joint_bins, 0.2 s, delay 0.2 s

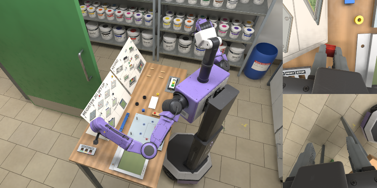R joints 131 13 -43 79 48 -70 73, 483 -563 133, 0 0 -100, -95 31 0, 62. L joints 133 120 60 98 -54 -126 -45, 309 607 86, 6 -16 -99, -96 -29 -1, 17. Torso joints 790. Base. Camera -355 818 1321, 49 -39 -78, -67 -75 -4

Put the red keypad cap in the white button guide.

129 128 128 128 128 128 128 168 125 122 119 155 122 142 155 24 127 128 128 128
